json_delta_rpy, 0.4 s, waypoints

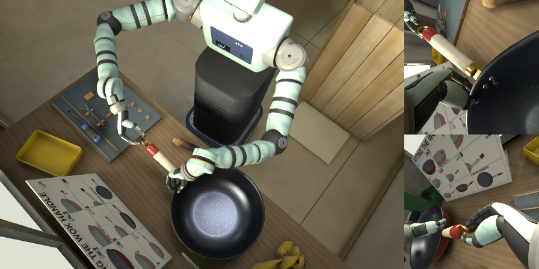R 638 -60 153, -11 98 -18, 78 -3 -63, 13, tips 13 26 104, 18 52 105, 3 52 105. L 702 138 82, 46 28 -84, -11 96 26, 0, tips 12 -34 103, 18 -43 105, 3 -43 103. Base. Camera 905 305 1070, -39 -20 -90, -55 83 6

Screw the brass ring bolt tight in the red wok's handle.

{"right": {"position": {"x": 2.2, "y": 11.1, "z": -4.0}, "rotation": {"roll": 0.6, "pitch": 27.7, "yaw": -9.8}, "grip": 0.00, "thumb": {"thumb_x": 0.1, "thumb_y": 7.1, "thumb_z": 0.0}, "index": {"index_x": 0.0, "index_y": -6.6, "index_z": 0.1}, "middle": {"middle_x": 0.0, "middle_y": -6.9, "middle_z": 0.1}}, "left": {"position": {"x": -0.3, "y": 0.3, "z": 0.5}, "rotation": {"roll": -0.3, "pitch": -0.1, "yaw": 0.5}, "grip": 0.01, "thumb": {"thumb_x": 7.8, "thumb_y": -41.1, "thumb_z": -31.0}, "index": {"index_x": -3.0, "index_y": 26.1, "index_z": -18.0}, "middle": {"middle_x": 2.0, "middle_y": 20.1, "middle_z": -16.0}}, "base": {"forward": -0.5, "left": -0.1, "turn_left": 0.0}}
